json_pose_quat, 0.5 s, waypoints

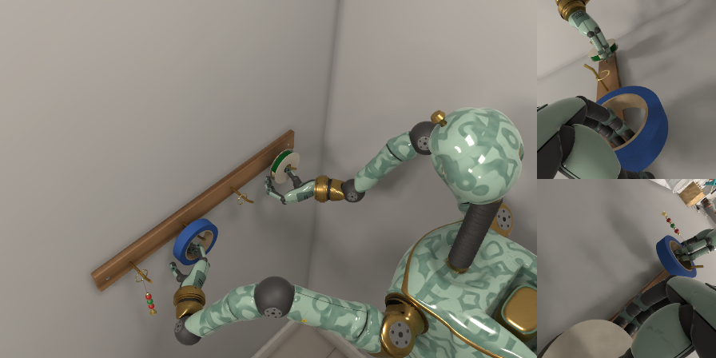R 533 22 1159, 100 -5 1, 5 97 -23, 40, tips 14 -3 105, 18 50 105, 4 50 105. L 531 319 1132, 95 -8 -29, 1 97 -26, 34, tips 13 -16 105, 18 -62 105, 4 -63 105. Camera -82 675 2167, 46 -48 -75, -72 -70 0
{"right": {"position": [0.533, 0.022, 1.159], "rotation": [0.703, -0.064, 0.702, -0.099], "gripper": 0.040, "thumb": [0.014, -0.003, 0.105], "index": [0.018, 0.050, 0.105], "middle": [0.004, 0.050, 0.105]}, "left": {"position": [0.531, 0.319, 1.132], "rotation": [0.585, -0.074, 0.800, -0.106], "gripper": 0.034, "thumb": [0.013, -0.016, 0.105], "index": [0.018, -0.062, 0.105], "middle": [0.004, -0.063, 0.105]}}

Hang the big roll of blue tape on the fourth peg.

{"right": {"position": [0.532, 0.021, 1.160], "thumb": [0.014, -0.002, 0.105], "middle": [0.003, 0.050, 0.105]}, "left": {"position": [0.531, 0.320, 1.133], "rotation": [0.587, -0.074, 0.800, -0.105], "index": [0.018, -0.063, 0.105]}}
